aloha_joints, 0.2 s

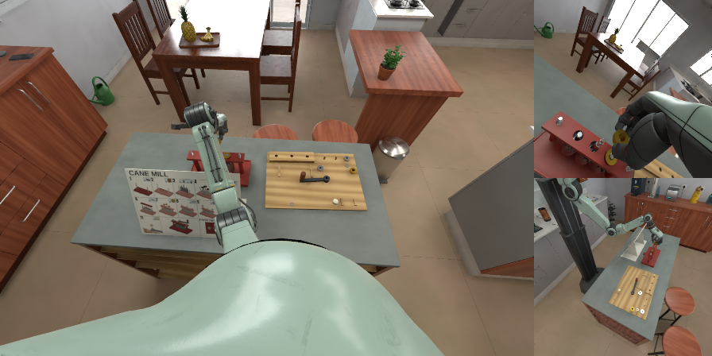R joints -32 34 85 -15 -85 22, 689 340 239, 0 -1 -100, 99 11 0, 22, tips 20 36 148, 32 77 150, 6 77 150, -14 51 68. Torso joints 797. Base. Head 11 56. Camera 100 14 906, 55 11 -83, 19 -98 0
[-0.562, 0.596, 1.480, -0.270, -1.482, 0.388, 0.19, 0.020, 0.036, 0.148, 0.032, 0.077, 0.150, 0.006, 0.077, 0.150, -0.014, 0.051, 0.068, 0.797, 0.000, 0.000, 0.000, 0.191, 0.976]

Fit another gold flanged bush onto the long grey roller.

[-0.588, 0.604, 1.451, -0.271, -1.463, 0.409, 0.07, 0.023, 0.072, 0.133, 0.027, 0.056, 0.142, 0.007, 0.058, 0.141, -0.014, 0.052, 0.068, 0.797, 0.000, 0.000, 0.000, 0.190, 0.975]
